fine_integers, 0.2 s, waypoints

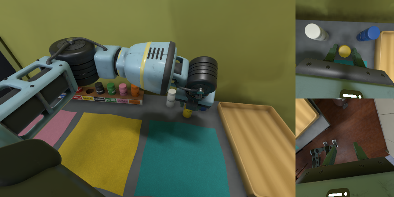R 366 -435 159, 0 0 -100, -1 -100 0, 54. L 604 67 54, 41 6 -91, 14 -99 0, 45. Base. Head 29 43. Camera 214 40 425, 64 35 -68, 48 -88 0
36581,-43544,15872,-31402,114,49,5399,60383,6721,5418,-30324,-2110,-6628,4512,0,0,0,4978,7511

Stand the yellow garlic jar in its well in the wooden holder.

36573,-43551,15855,-31402,114,50,5399,60384,6720,5411,-30323,-2112,-6632,3911,-10,8,1,4973,7511
